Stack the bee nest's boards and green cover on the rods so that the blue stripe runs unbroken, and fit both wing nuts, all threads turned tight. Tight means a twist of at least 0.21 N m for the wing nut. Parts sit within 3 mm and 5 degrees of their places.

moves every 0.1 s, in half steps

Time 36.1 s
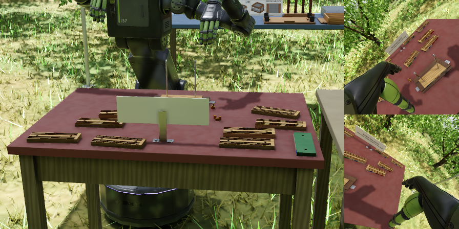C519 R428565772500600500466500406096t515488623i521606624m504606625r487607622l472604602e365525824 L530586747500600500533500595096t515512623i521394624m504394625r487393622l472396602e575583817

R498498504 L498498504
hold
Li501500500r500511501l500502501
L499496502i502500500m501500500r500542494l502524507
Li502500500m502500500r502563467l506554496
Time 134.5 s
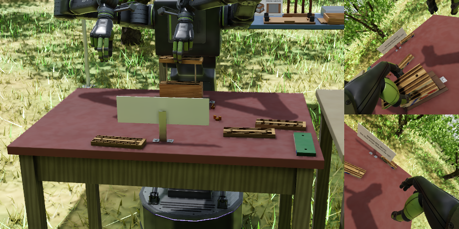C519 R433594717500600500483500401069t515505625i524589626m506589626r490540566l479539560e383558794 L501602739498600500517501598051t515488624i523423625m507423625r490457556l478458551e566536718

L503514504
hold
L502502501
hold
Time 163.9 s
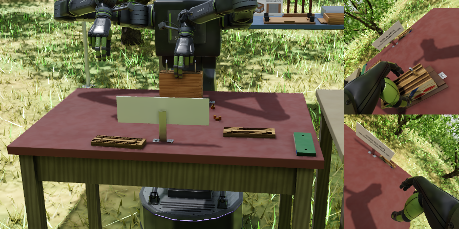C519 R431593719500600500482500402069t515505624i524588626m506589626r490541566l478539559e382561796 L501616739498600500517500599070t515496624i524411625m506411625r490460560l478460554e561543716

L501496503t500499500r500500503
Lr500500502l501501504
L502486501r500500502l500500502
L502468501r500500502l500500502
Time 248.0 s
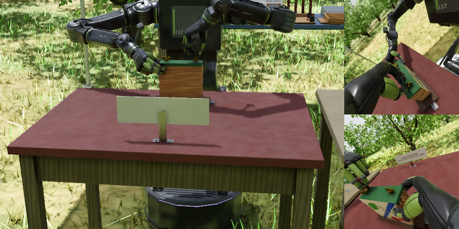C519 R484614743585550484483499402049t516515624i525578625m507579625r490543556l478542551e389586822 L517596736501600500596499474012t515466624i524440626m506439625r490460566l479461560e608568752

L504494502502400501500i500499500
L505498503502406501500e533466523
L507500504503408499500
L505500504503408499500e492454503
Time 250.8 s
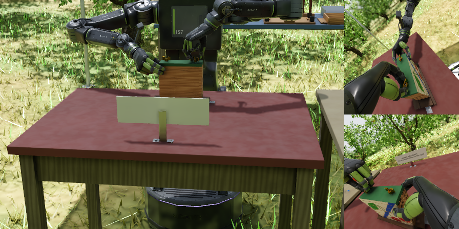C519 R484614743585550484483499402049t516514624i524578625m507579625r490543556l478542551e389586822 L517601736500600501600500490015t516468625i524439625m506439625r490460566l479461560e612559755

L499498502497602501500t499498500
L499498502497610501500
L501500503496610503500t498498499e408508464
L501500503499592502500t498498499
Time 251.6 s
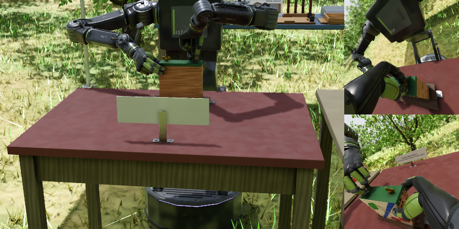C519 R484614743585550485483499401049t516514624i524578625m507579625r490543556l478542551e389586822 L516601737500600501535501406013t516467624i523440625m506439625r490460566l479461560e587565745

hold
Lt498498499
Li500501499
L503496499500482500500
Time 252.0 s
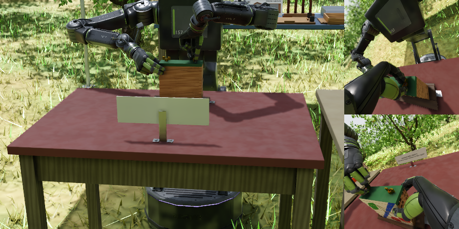C519 R484614743585550484483499401049t516514624i524578625m507579625r490543556l478542551e389586822 L516601737500600500535500406012t515467624i523440625m506439625r490460566l479461560e587565745

L505490498500456500500
L508484497501428498500e565488518
L507478499501404498500t500501500i500499501e582478529
Rt503536490i498482497 L506478501501392498500t501501500e586472538
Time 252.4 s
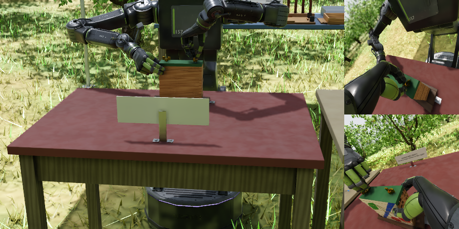C519 R484614743585550485483499401049t516514624i524578625m507579625r490543556l478542551e389586822 L517598736500600500577499436011t513466624i523440625m506439625r490460566l479461560e600562749

L506482501501392498500e576466541
L504486502503398499500t501501500e562454541
L503494504502408501500e544450537
L503498504502412501500
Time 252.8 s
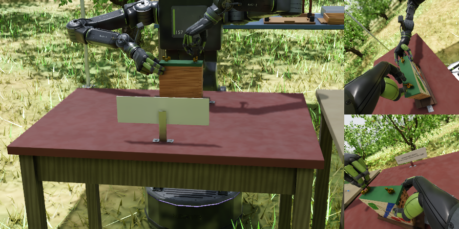C519 R484614743585550484483499402049t516514624i524578625m507579625r490543556l478542551e389586822 L518596736501600500600499507013t514467624i523439625m506439625r490460566l479461560e614553757

L505500504503414499500
L505500504503416499500
L505500504501416498500
L503500504501412498500e461442499
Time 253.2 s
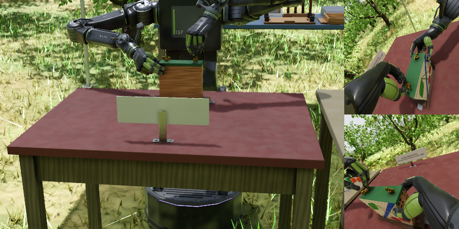C519 R484614743585550484483499402049t516514624i524578625m507579625r490543556l478542551e389586822 L518596736500600500576500565013t515467624i523440625m506439625r490460566l479461560e614544761

L503500504501408498500
L503500504504402497500e424442487
L504500502504394497500
L503498504502388496500
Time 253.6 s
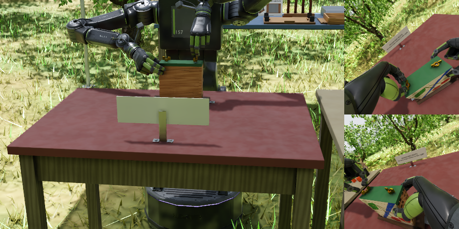C519 R484614743585550484483499402049t516514624i524578625m507579625r490543556l478542551e389586822 L518595737500600500513500599013t515467624i523440625m506439625r490460566l479461560e598531758

L503500504502386496500e385462490
L502510505502400496500
L502522505502420496500
L503526504501470498500
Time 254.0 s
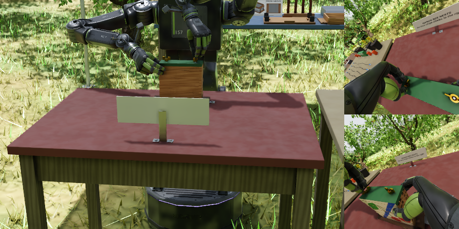C519 R484614743585550484483499402049t516514624i524578625m507579625r490543556l478542551e389586822 L518598738500600500443500582013t515467624i523440625m506439625r490460566l479461560e578527756

L503520499500528500500
L505512498501572503500
L504504500500598504500
L503498499498610504500
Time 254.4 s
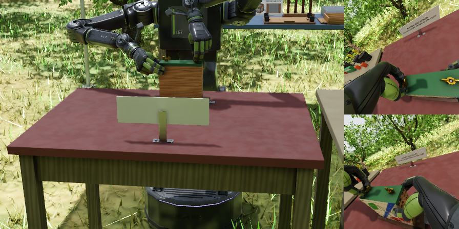C519 R484614743585550484483499402049t516514624i524578625m507579625r490543556l478542551e389586822 L518601737500600501484499599014t515468624i523439626m506439625r490460566l479461560e589531756

L501498498498612504500e609542518
L500496500498606504500
L500496500498596504500t500499501
L498496499498590504500i501502499e557540515
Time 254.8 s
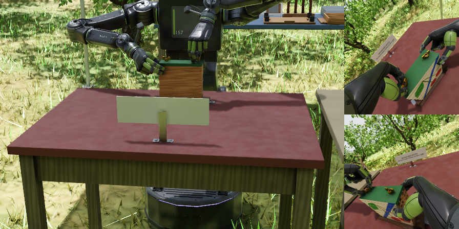C519 R484614743585550484483499402049t516514624i524578625m507579625r490543556l478542551e389586822 L518601736501600500559499581014t515468624i523438626m506439625r490460566l479461560e610541759

L498496499498586504500
L500494500498580504500t500500499
L501494498498578504500t500499499e513552491
L501496498496580503500e498580477
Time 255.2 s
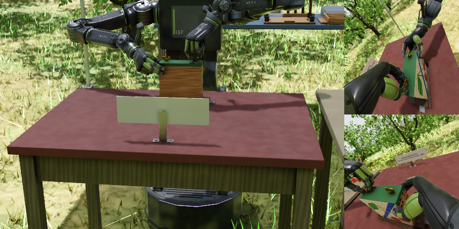C519 R484614743585550484483499402049t516514624i524578625m507579625r490543556l478542551e389586822 L518601736501600500595499532015t515468625i524438625m506439625r490460566l479461560e615550759

L503498499496584503500i499503500e484600468
L503498499499592502500e460590463
L501498498499604502500t499498499
L500500500496610503500i499504499
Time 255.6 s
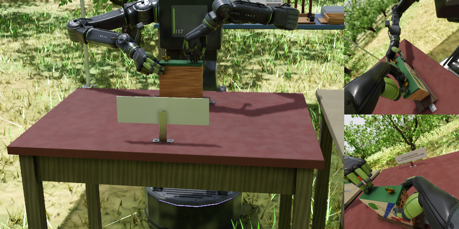C519 R484614743585550484483499402049t516514624i524578625m507579625r490543556l478542551e389586822 L517601736500600501593500463014t516467624i524438626m506439625r490460566l479461560e607568751

Re500502496 L501500503496612503500e409508462
L501498503497600501500i499504498e414490471
L501498503497582501500
L504496502499536502500t499499500
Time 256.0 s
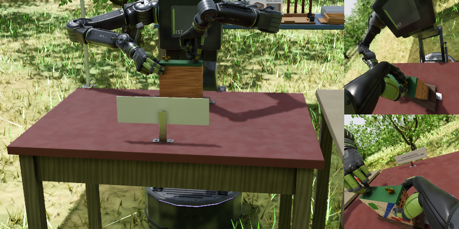C519 R484614743585550484483499402049t516514624i524578625m507579625r490543556l478542551e389585822 L516601736500600500544500410013t515467624i523439625m506439625r490460566l479461560e589568745

L504492500500478500500t499500500i500502499m500501500
L507484499499432497500t500495499i500503500m500503499r500500499l500500499
L507478499501404498500t501492498i500504499m500505498r500500497l501500497
L506478501501390498500t500501501i500499501m500499500r499500500l500499500
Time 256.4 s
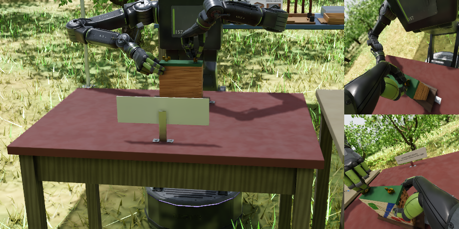C519 R484614743585550484483499402049t516514624i524578625m507579625r490543556l478542551e389585822 L517598736501600500576499435006t515463623i523442625m506442624r490460565l479461559e599568748

L506480501501388498500r500500501l500500501
L504486502502394501500e566462539
L503494504502402501500e547462532
L505498504503410499500
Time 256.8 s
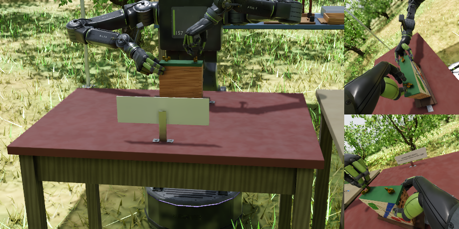C519 R484614743585550484483499402049t516515624i525578625m507579625r490543556l478542551e389586822 L518596736501600500600499509012t515467625i523439626m506439625r490460566l479461560e614561756

L505500504503410499500
L505502504503410499500
L503500504501410498500e477448498
L503500504501410498500
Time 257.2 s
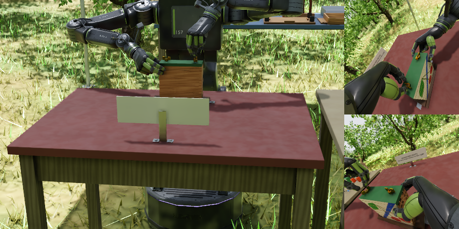C519 R484614743585550484483499402049t516514624i524578625m507579625r490543556l478542551e389586822 L518596736500600500572500570013t515467625i523439626m506439625r490460566l479461560e613552757

L503500504501406498500
L503500504502398496500
L503500504502390496500e400452473
L503500504502386496500e391450482
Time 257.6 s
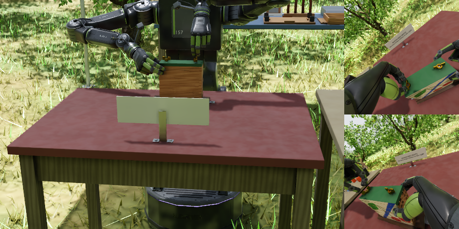C519 R484614743585550484483499402049t516514624i524578625m507579625r490543556l478542551e389586822 L518596737500600500504500600013t515467625i523439626m506439625r490460566l479461560e597542752

L502502505502392496500e392432503
L501514507501408498500e403428517
L502524505501436498500e430454515
L504524502500492500500e482490505
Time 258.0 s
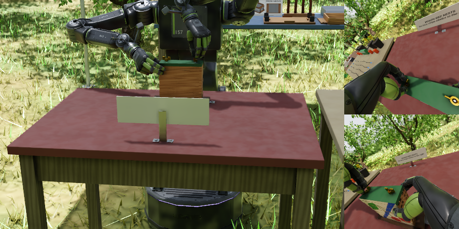C519 R484614743585550484483499402049t516514624i524578625m507579625r490543556l478542551e389586821 L518599738500600500442500581013t515467625i523439626m506439625r490460566l479461560e577530754

L505516498499546502500e533506501
L505506498501584503500e576522499
L503500499501604503500i500500499
L501498498500612504500
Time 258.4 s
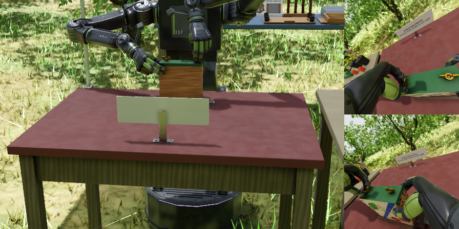C519 R484614743585550484483499402049t516514624i524578625m507579625r490543556l478542551e389586822 L518601737500600500492500600014t515468625i523438626m506439625r490460566l479461560e592534755

L501498498498612504500i501501499e608548520
L500496500498604504500t500500499
L498496499498596504500i501502500e569536523
L498496499497588505500i500503500
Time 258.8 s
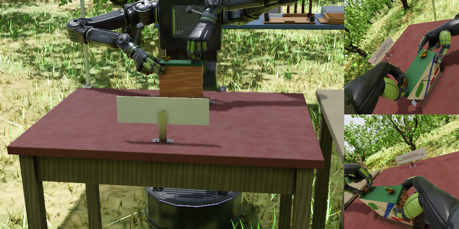C519 R484614743585550484483499402049t516514624i524578625m507579625r490543556l478542551e389586822 L518601736501600501565499576014t515467624i524438625m506439625r490460566l479461560e611544759

L500494500497580505500
L500494500498580504500
L501496498496582503500e503556486
Rt505536490i497482497 L501496498496584503500i499503499e487564476
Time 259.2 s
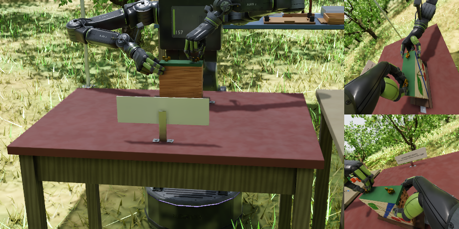C519 R484614743585550484483499402049t516514624i524578625m507579625r490543556l478542551e389586822 L518601736500600500597500525015t516468624i524439626m506439625r490460566l479461560e616553759

L503498499497588501500t499499500
L502498501497596501500
L500498500499604502500t498498501
L500498500498610504500e417518460
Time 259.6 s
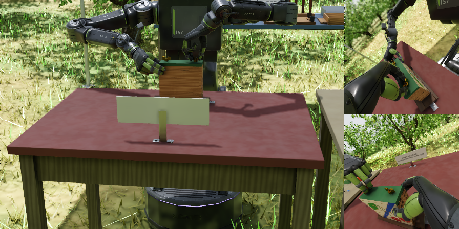C519 R484614743585550484483499402049t516514624i524578625m507579625r490543556l478542551e389586822 L517601736501600500590499456014t516468624i524438626m506439625r490460566l479461560e606563751

L501500503498610504500
L501500503497594501500
L503500504497572501500t498499499
L504498502499540502500i500504498
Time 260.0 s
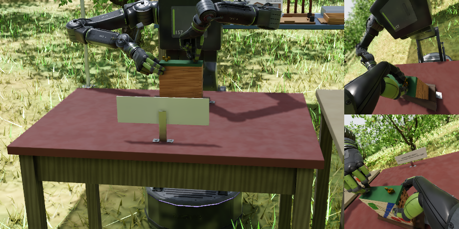C519 R484614743585550484483499402049t516514624i524578625m507579625r490543556l478542551e389586822 L516601736500600500540500408013t515467625i524439626m506439625r490460566l479461560e589565745

L504498500500512500500
hold
Li499504499
hold
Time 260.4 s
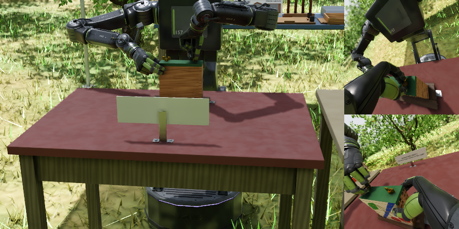C519 R484614743585550484483499402049t516514624i524578625m507579625r490543556l478542551e389586822 L517601736500600500535501406013t514467624i524439625m506439625r490460566l479461560e587565745

L504496500498486499500t500500499e512488503
L504492500500460500500
L505484498501430498500t501500500
L505478498501406498500t501501501i500503500
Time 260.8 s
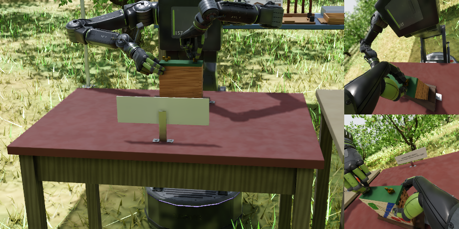C519 R484614743585550484483499402049t516514624i524578625m507579625r490543556l478542551e389586822 L517600736501600500560500420011t514466624i523441625m506439625r490460566l479461560e595564747

L506478501501392498500i500501500e589474537
L505480503503388499500i500498501e584462543
L504486502502394501500i500497501e567454544
L503494504502406501500e546452538
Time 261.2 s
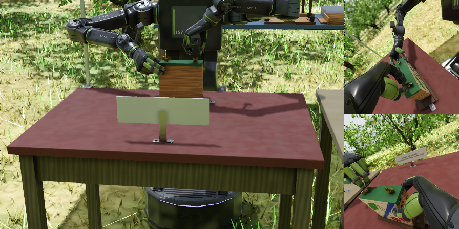C519 R484614743585550484483499402049t516514624i524578625m507579625r490543556l478542551e389586822 L518596736501600500599499489012t515467625i523441625m506439625r490460566l479461560e612556755

L503496504500412500500
L505500504501416498500
L505500504503416499500
L503500504503416499500
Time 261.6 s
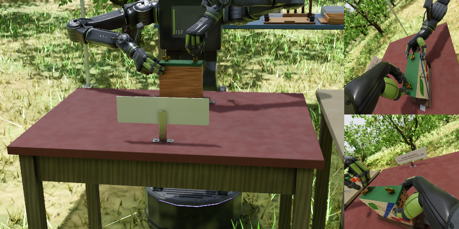C519 R484614743585550484483499402049t516514624i524578625m507579625r490543556l478542551e389586822 L518596736501600500586499551013t515467625i523440626m506439625r490460566l479461560e615546761

L503500504501414498500e467446499
L503500504501410498500
L503500504501404498500e426444488
L503502504502394496500
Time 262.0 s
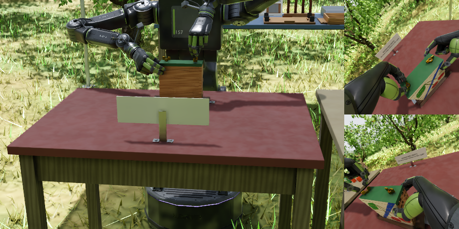C519 R484614743585550484483499402049t516514624i524578625m507579625r490543556l478542551e389586822 L518596737500600500535500594013t515467625i523440626m506439625r490460566l479461560e604535759

L503500504502388496500e389450486
L503498504501388498500
L502508505501402498500
L502522505502420496500
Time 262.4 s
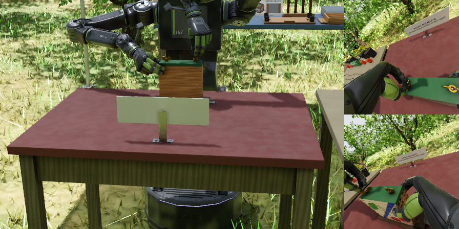C519 R484614743585550484483499402049t516514624i524578625m507579625r490543556l478542551e389586822 L518596737500600499456501590013t515467625i523440626m506439625r490460566l479461560e582527757

Rt503536490 L503526504503470499500e464504491
L504520502502528501500
L504510500501572503500
L504504500501598503500
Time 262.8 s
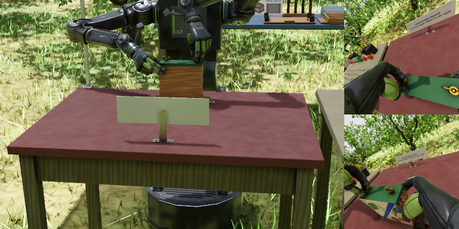C519 R484614743585550484483499402049t516514624i524578625m507579625r490543556l478542551e389586821 L518601737500600500466500594013t515467625i523439626m506439625r490460566l479461560e584529755

L503498499498610504500
L501498498497610505500
L501496498498604504500
L498496499498598504500i501501499e576542522
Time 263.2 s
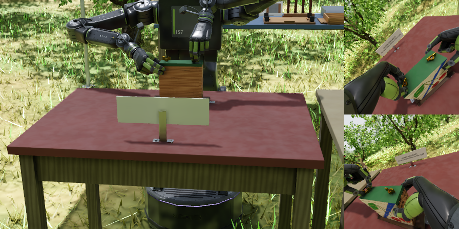C519 R484614743585550484483499402049t516514624i524578625m507579625r490543556l478542551e389585822 L518601737501600500545499589014t515468625i523438626m506439625r490460566l479461560e606539758

L498496499498590504500i501502499
L500494500498584504500
L501494498498580504500i500502499
L501496498498578504500e510552489
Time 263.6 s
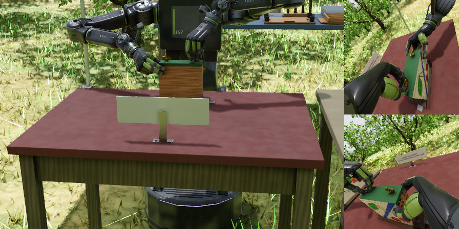C519 R484614743585550484483499402049t516514624i524578625m507579625r490543556l478542551e389586822 L518601736501600501590499544014t515468625i524438625m506439625r490460566l479461560e615547760

L501496498496582503500e494580475
L501498498496586503500i499502499e478596467
L503498499499594502500e454578462
L503498499497604501500t498498499i499503500
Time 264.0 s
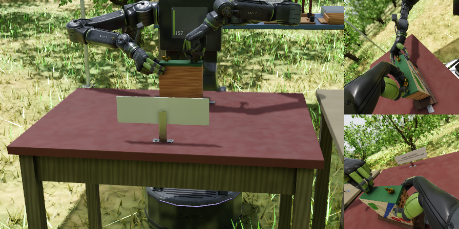C519 R484614743585550484483499402049t516514624i524578625m507579625r490543556l478542551e389586822 L517601736501600500598500481015t516468625i524438625m506439625r490460566l479461560e611565754

L500498500496612503500
L501500503498614504500
L501500503499600502500i500504499e412502470
L503500504497576501500i500504499
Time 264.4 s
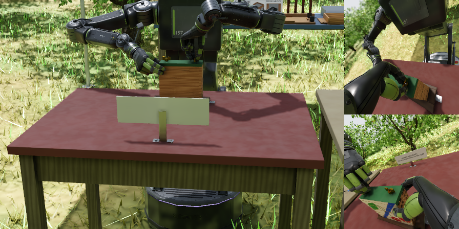C519 R484614743585550484483499402049t516514624i524578625m507579625r490543556l478542551e389586822 L517601736500600501554501416014t515467624i524438626m506439625r490460566l479461560e592569746

L504496502498528499500i500504499
L504492500499472497500
L507484499499428497500i499504499
L507478499501402498500
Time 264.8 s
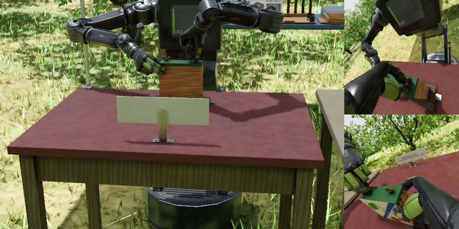C519 R484614743585550484483499402049t516514624i524578625m507579625r490543556l478542551e389585822 L517599736501600500563499422012t514467624i524441625m506439625r490460566l479461560e595568747

L507478499500390500500t501500500
L506482501500388500500i500498500
L505488504502394501500e566464539
L503494504502404501500i501497500e547460532
